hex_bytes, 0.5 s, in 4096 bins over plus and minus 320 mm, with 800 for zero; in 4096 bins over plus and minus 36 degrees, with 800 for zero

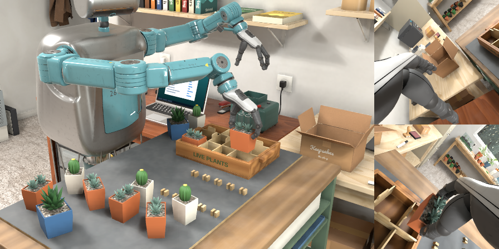R 184 541 1305, -1 100 0, 79 1 -61, 67, tips 15 5 125, 21 87 125, 4 88 125. L 255 431 1723, 0 100 0, -85 0 52, 96, tips 15 12 123, 21 -106 124, 4 -106 125. Base. Camera 695, 0 37 93, 100 -1 0

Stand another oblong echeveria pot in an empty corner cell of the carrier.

8038079537E58087E6749800800800800800800800800800800800800800800800000800800800800800800800800800800800800
